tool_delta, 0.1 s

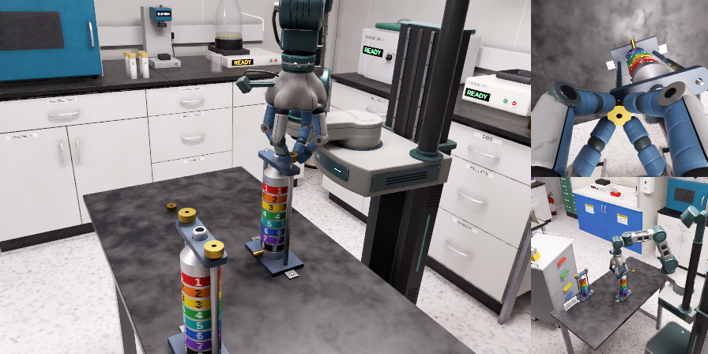R 63 304 777, 0 100 0, 54 0 84, 20, tips 0 -19 155, 19 0 155, 0 19 154, -20 0 154. Base. Camera 573, 2 42 91, 100 -4 0

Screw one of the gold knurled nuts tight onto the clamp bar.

R500500506500500500485t500512494i478500487m500479488r521500488 B500500500
